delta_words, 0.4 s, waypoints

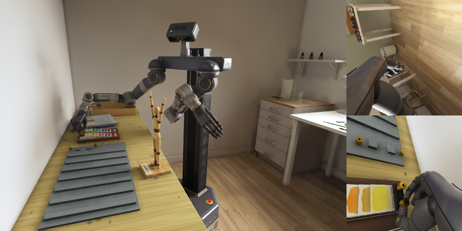R -587 484 1278, 0 100 0, -25 0 -97, 3, tips 18 34 106, 18 60 107, 7 43 73, -10 40 65, -21 39 58. L 204 348 993, 69 65 31, -14 -29 95, 96, tips 15 12 123, 21 -106 124, 4 -106 125, -13 -107 122, -28 -104 102. Base. Camera 533, 0 27 96, 100 -1 0

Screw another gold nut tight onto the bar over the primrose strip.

R right 1 up 1 away 1 cw 10 close 3t502515493i502486493m500500496r500500496l501501496 L right 0 tipaway 0 B500500500
